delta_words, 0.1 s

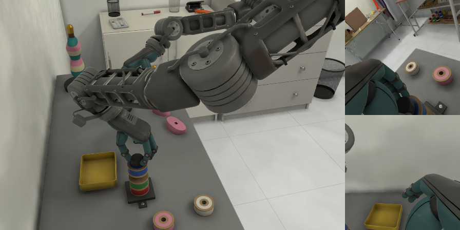R -107 494 816, 4 77 -64, -100 0 -7, 96, tips 15 -12 123, 23 106 124, 6 106 125, -10 40 66. L -94 569 603, -1 100 0, -99 -1 14, 24, tips 15 -28 124, 24 -65 125, 6 -68 124, -10 -40 63. Base. Camera 702, 0 58 81, 100 0 0

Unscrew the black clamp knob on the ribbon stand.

Rt500500500i500500500m500500500r500500500 L away 1 ccw 24 close 15t503471489i498515495m499515494r500500497 B500500500
